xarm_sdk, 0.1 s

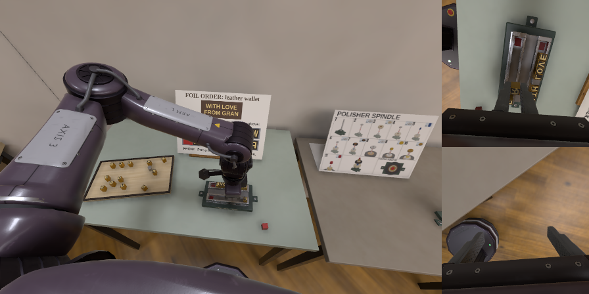R 223 -641 85, 0 0 -100, -39 -92 0, 110. L 402 31 99, 7 2 -100, 98 16 7, 16. Base. Head 11 49. Camera 131 12 653, 64 13 -75, 20 -98 0
right.set_servo_cartesian([223.0, -641.3, 84.8, -179.8, -0.1, -22.8])
right.set_gripper_position(850)
left.set_servo_cartesian([402.3, 31.0, 98.8, 175.8, -0.2, 99.5])
left.set_gripper_position(122)
base.move(0.0, 0.0, 0.0)
head.move(11.4, 48.7)

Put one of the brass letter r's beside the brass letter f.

right.set_servo_cartesian([223.0, -640.9, 85.0, -179.8, -0.2, -22.8])
left.set_servo_cartesian([402.2, 0.1, 90.5, 172.9, 0.0, 95.8])
left.set_gripper_position(0)
head.move(11.2, 48.7)
